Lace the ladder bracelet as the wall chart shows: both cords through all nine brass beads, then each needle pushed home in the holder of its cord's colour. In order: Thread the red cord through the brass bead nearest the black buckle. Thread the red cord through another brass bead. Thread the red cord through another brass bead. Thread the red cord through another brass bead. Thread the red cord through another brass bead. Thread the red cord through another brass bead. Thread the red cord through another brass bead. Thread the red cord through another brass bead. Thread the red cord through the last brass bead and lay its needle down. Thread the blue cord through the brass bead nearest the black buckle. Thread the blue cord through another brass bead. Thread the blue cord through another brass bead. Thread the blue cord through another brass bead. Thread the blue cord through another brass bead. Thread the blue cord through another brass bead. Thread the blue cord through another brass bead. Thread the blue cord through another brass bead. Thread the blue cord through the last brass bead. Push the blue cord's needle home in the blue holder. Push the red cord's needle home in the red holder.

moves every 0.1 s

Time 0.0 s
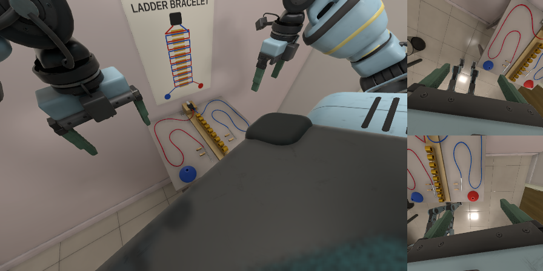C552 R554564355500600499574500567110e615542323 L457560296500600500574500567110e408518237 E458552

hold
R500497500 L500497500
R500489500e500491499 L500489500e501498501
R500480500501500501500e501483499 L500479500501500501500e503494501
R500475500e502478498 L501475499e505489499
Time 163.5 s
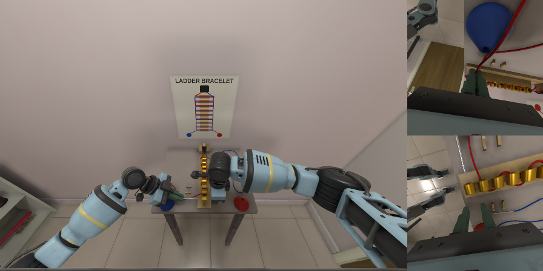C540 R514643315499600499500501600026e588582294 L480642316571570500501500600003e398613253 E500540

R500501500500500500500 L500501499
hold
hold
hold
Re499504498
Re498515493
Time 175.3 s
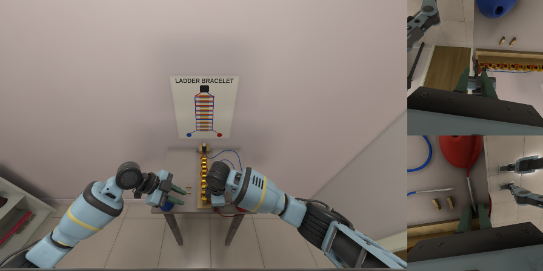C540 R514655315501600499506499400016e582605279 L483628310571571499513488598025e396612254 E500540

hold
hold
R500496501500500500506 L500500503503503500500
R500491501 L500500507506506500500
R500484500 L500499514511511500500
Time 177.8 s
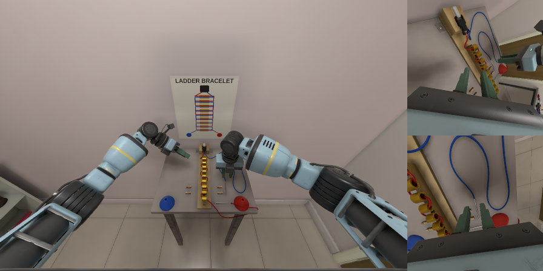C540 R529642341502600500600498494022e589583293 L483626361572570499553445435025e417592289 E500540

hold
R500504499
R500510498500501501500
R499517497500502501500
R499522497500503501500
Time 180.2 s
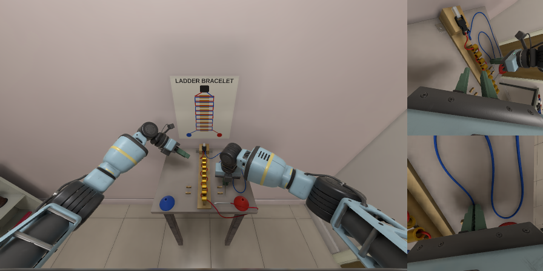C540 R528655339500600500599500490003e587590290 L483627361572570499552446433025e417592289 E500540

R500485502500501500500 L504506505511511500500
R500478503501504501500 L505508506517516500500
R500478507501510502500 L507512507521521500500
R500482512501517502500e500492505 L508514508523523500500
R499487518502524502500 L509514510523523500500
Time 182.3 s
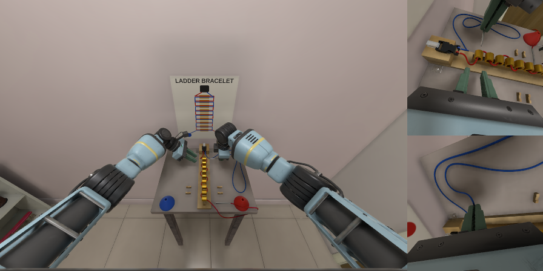C540 R525642368501598520500520402003e570585296 L492642370571570500500500400025e438585297 E500540

R496501500 L502500500
R492501501 L505500500
R489500501 L506500500
R485500501 L506500500
R484500500 L505501500
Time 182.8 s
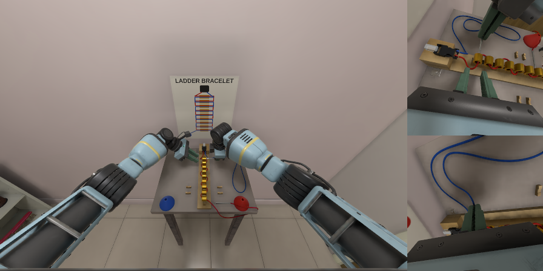C540 R519643369501598519500519402003e566584296 L495642370571570500500500400025e440584297 E500540

R482500500 L504501500
R482500500 L503500500
R483500500 L502499500
R484500500
R488500500
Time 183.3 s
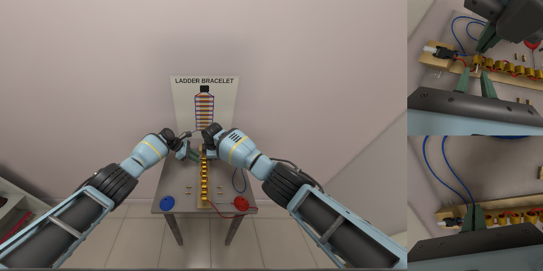C540 R510643369501598519500519402003e557583297 L496642370571570500500500400025e441584297 E500540

R492500500
hold
R499500500
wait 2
L500500500500501500475
hold
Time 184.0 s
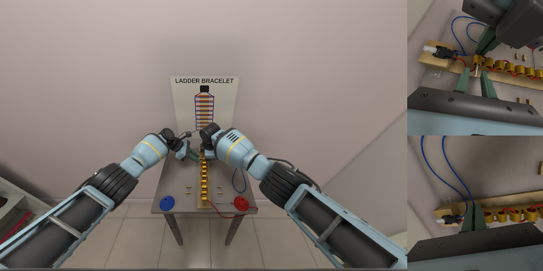C540 R509643369501598520500520402003e555582297 L496642370571570499499500400025e441583297 E500540

hold
hold
hold
hold
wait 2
R500500499500500500523
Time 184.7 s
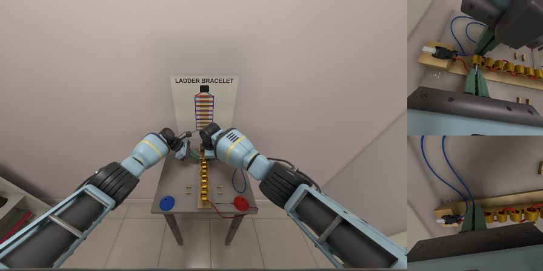C540 R509643369501598520499520402003e555582297 L496642370571570499499500400003e442583297 E500540

hold
R500500500
hold
R501498501 L498500500
R502496500 L493500500
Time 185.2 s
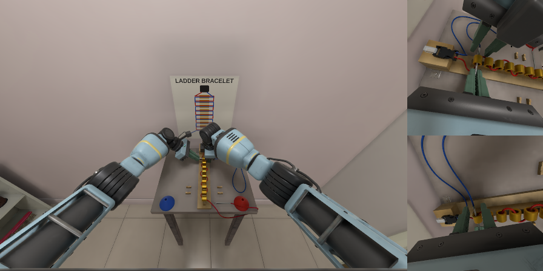C540 R509642369501598520499520402026e555582297 L495642370571570499499500400003e442583297 E500540

R504493500500500501500 L485500500
R506489500500499502500 L476500499
R508487499499498504500e519498502 L465498497500500501500
R509487498498498508500 L456495494500499502500
R509489497498496512500 L450491491500498504500
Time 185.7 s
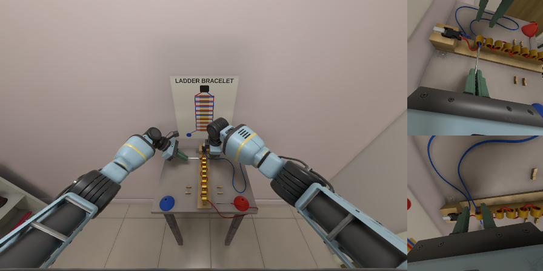C540 R513636368491598518500518402026e563582297 L478641368569572500500500400003e428588294 E500540

R509492495497494516500 L447488488499496506500e447509482
R509494494497494519500 L444485486499495507500e446503480
R508495494497494521500 L444484484499496507500
R508495494497493521500 L443483483500496508500
R508494493497493521500 L443483484500495508500
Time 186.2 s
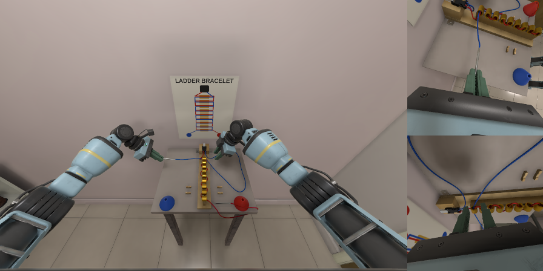C540 R517633365455589510507514401026e578589293 L447632361558581506509501400003e401590283 E500540

R508494493497493520500 L442483484499494508500
R508495494497494519500 L443483484499495508500
R507495496497495516500 L443483484499495508500
R505496497498496511500 L442483484499495508500
R502498497499497507500 L441482484500495508500e470480479
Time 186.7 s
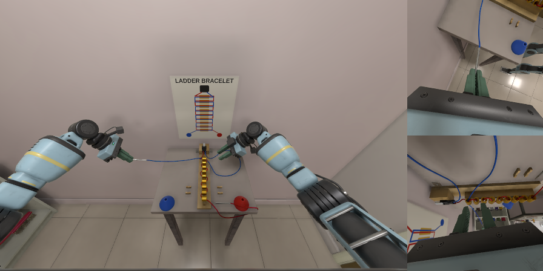C540 R521630362431572501512512402026e583593289 L415623352544589510519502402003e381583271 E500540

R501500498499499503500 L442482484500495508500
L442482484499495509500
L442483484499495509500
R500500500500500500500 L442482484500495508500
L442482484500495508500
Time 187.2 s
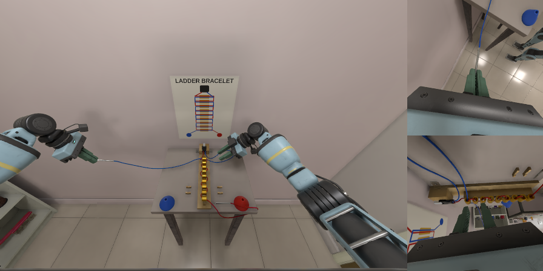C540 R521630362430571500512512401026e583593289 L383613343529595514528505404003e369573260 E500540

R500500500 L441482484499494508500
L442482484499494509500
L442482484500495509500
L442482483500495509500
L442482484499495508500
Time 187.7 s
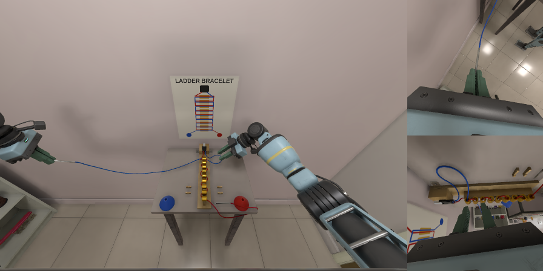C540 R521630362430571500512512401026e583593289 L351603334512598515537510408003e363564252 E500540

L441482484499494508500
L442482484500494509500
L441481483500495509500
L444482484500495508500
L447484486500495507500
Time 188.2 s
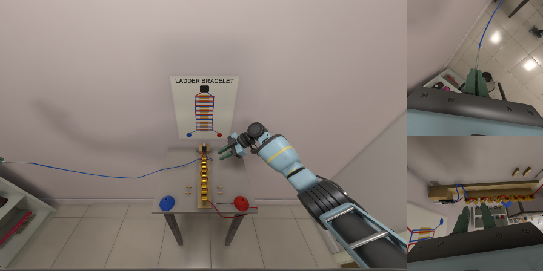C540 R521630362430571500512512401026e583593289 L320593326496599515544515412003e361557253 E500540

L454487488499497506500
L463490491499498505500
L474493495
L485496498
L493498500
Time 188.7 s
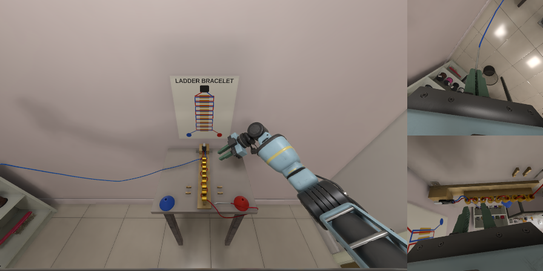C540 R521630362430571500512512401026e583593289 L304589322491599514546517413003e365549262 E500540

hold
hold
hold
L501501500
L506502500500499499500
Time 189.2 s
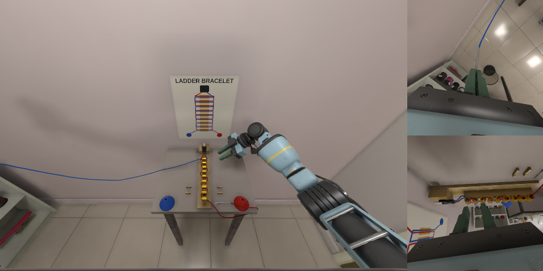C540 R521630362430571500512512401026e583593289 L305589322491599514546517413003e365549262 E500540

L515504500499497498500
L528507500498496497500
L540511500497494495500e490514471
L551514499496492493500
L560516499496491492500
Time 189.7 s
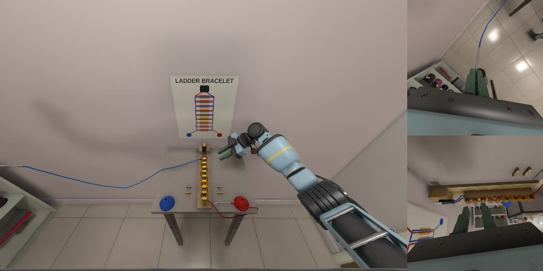C540 R521630362430571500512512401026e583593289 L325595322497600508556508418003e361556251 E500540

L563517499496491492500
L563517499495491492500
L563517500495490492500
L563517500495490492500
L563517500495490492500
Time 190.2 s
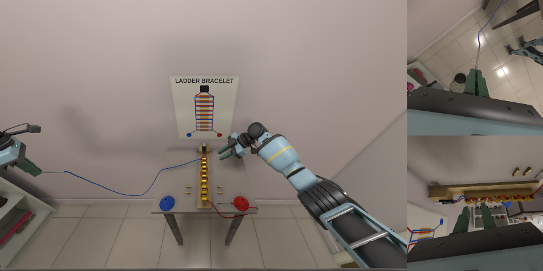C540 R521630362430571500512512401026e583593289 L358604321509600500570493429003e359560245 E500540

L564517500496490491500
L563516501496490492500
L563516501495490492500
L563517501495490492500e507515511
L562516500496490492500
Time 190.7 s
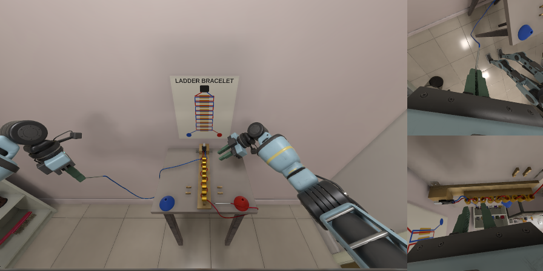C540 R521630362430571500512512401026e583593289 L392613321524597494580477445003e362567248 E500540

L562515500496491492500
L562516501496491492500
R499500500 L561516503496490492500
R497500499501499500500 L561515504495490492500
R492499498503496500500 L560512510495490491500
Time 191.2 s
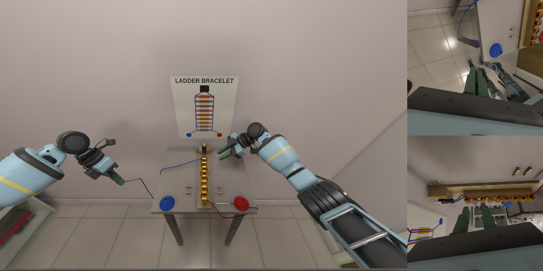C540 R520630362430571500514513402026e583593289 L426621322539592491584461462003e370579256 E500540

R486497496506494500500 L558508517495489490500
R479496495509492500500 L556505526496488489500
R474496493511489500500 L555502532496488488500
R470494492512488500500 L553500535496487487500
R468493492512488500500e490499502 L553500536496487487500
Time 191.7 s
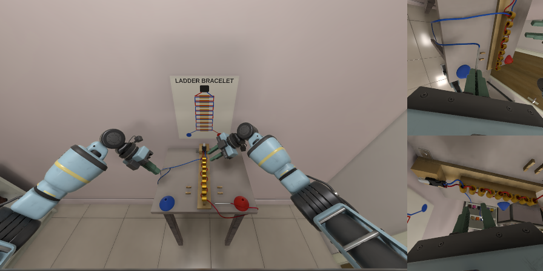C540 R507627358430571500531531410026e579594289 L457623337560580494579440486003e387591271 E500540

R468494492512487500500 L550501534497488488500
R469494492513487500500 L545502530497490490500
R471498493511489500500 L539504523498493493500e527505515
R473500494509491500500 L532505515499495496500
R476504496507494500500 L524506509500497498500
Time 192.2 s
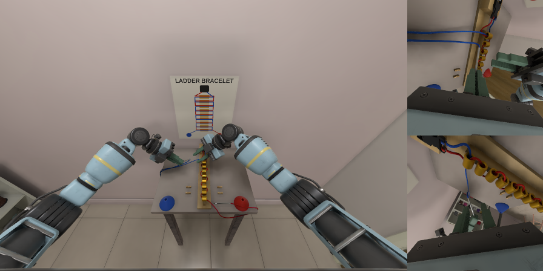C540 R491626355430571500549548427026e572594290 L479625349571571499571429500003e404595281 E500540

R479509497504496500500 L516506504
R485512499 L509504502
R488510500 L505502500
R492508500
R495505500
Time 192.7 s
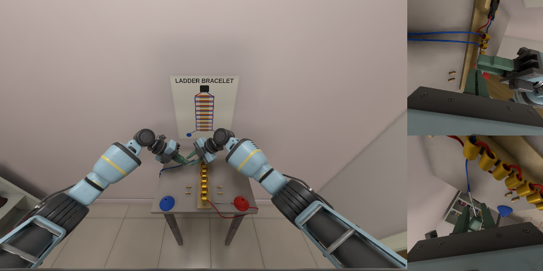C540 R484631354430571500550549429026e565595290 L483626350571571500571429499003e408596282 E500540

R498503500
hold
hold
hold
hold
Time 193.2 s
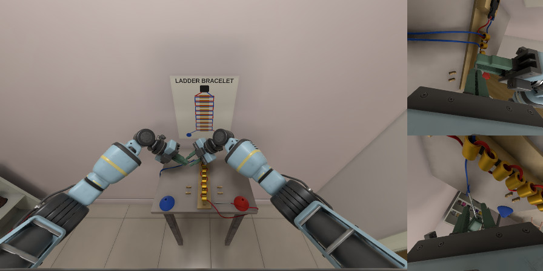C540 R483631354430571500550549429026e565595290 L482626350571571500571429499003e408596282 E500540

R500500500500500500474
hold
hold
R501500499500500500500
hold
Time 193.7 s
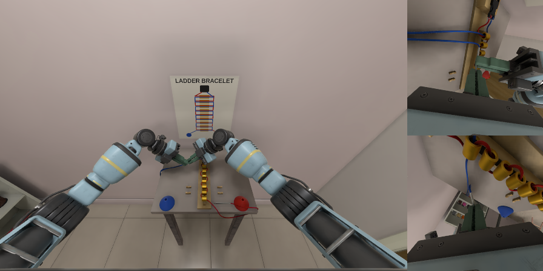C540 R483631354430571500550550429003e565595290 L483626350571570500570429499003e408596282 E500540

hold
hold
L499500502500500500521
hold
R500500500
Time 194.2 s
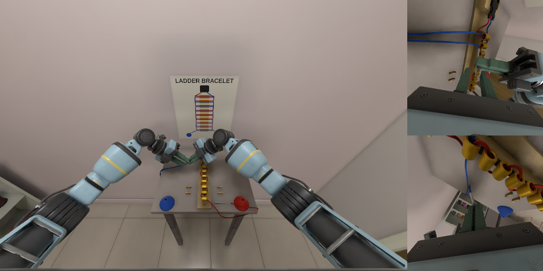C540 R484631354430571500550549429003e565595290 L482626350571570500570429499024e408596282 E500540

hold
L499499499
R500499501 L496496499
R500499501504496500500 L493493502
R500499500514487500500 L493492510
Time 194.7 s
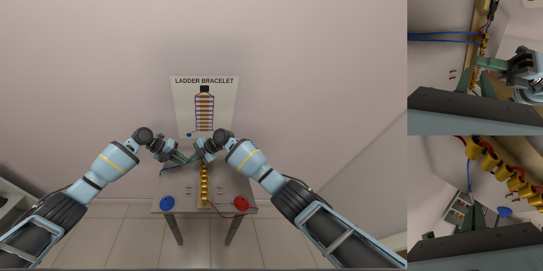C540 R483631354430571500553553434003e565595290 L480624351571570500570429499024e407596282 E500540

R500500500524477500500 L494494517
R500501500531469500500 L497497520
R500501501535465500500 L500499519
R501500500537463500500 L501501517
R501500500537464500500 L503503512
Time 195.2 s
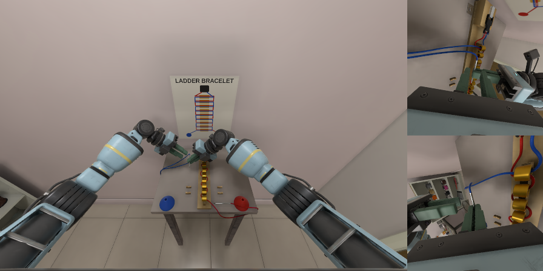C540 R484631354429571501570570515003e566594291 L480623361571570499570429499024e413591288 E500540

R500500500536465500500 L505505506
R500500500531469500500e504496503 L506506502
R500500500524477499500 L505505500
R500500500515485500500 L504504500
R500500500507493500500
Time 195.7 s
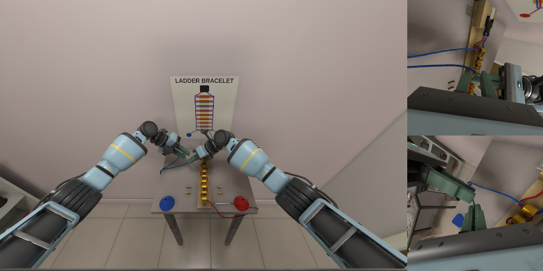C540 R484631354429570501551551570003e568593291 L482626361571570500570429499024e416591289 E500540

hold
hold
hold
hold
L500500500500500499476
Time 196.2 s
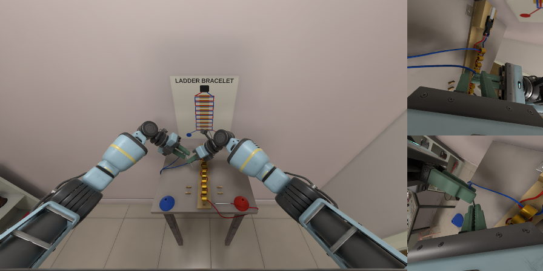C540 R484631354429570501551550570003e568593291 L482626361571570500570429499023e416591289 E500540

hold
hold
hold
hold
hold
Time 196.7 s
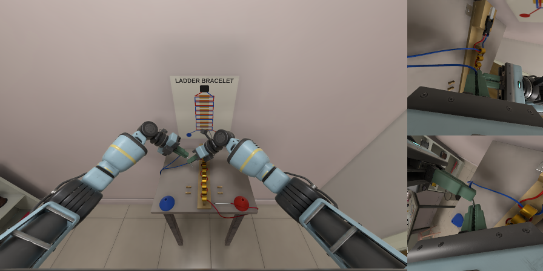C540 R484631354429570501551550570003e568593291 L482626361572570500570428499003e416591289 E500540

R500500500500500500523
hold
hold
hold
R501499500
R503497500 L499500500499499500500
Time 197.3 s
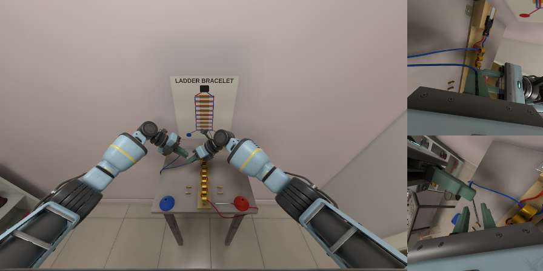C540 R484631354429570501551550570026e568593291 L482626361572570500570428499003e416591289 E500540

R506496501501499500500 L499501500498498500500
R512494502503497500500 L499502500496495500500
R518494503506494500500 L499504500492492500500
R525495505510489500500 L498505500486487500500
R530499508514485500500 L497507501481482500500
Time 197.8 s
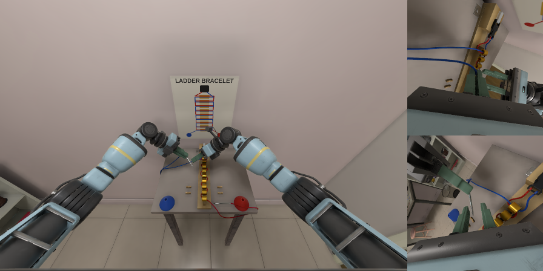C540 R492628356429570501544543579026e574592291 L482627362572570500569430518003e416592289 E500540

R532504510517482500500 L496509501479478500500
R531509509518481500500 L496510501477477500500
R526513508517483500500 L496510501476477500500
R522517506515485500500 L498511501476476500500
R518520505512488500500 L499513501476476501500e502500500
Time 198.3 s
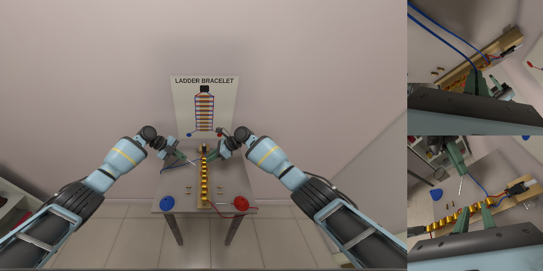C540 R507634360429570500515515598026e579592291 L480633362572570500549450571003e417593288 E500540

R514521504510490499500 L500513501476477500500
R510519503508492499500 L501513502477477500500
R508515502506494500500 L501514501477477500500
R505510501504497500500 L501512501480480500500
R503506501502498500500 L501510501484483500500
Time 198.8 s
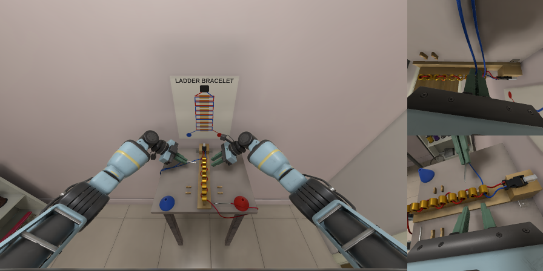C540 R513643362429570500501502600026e578593290 L480640363572570499513488598003e420594289 E500540

R501503500501499500500 L501507501489488501500
R500500500 L500504501493493500500
L500502500496497500500
hold
hold
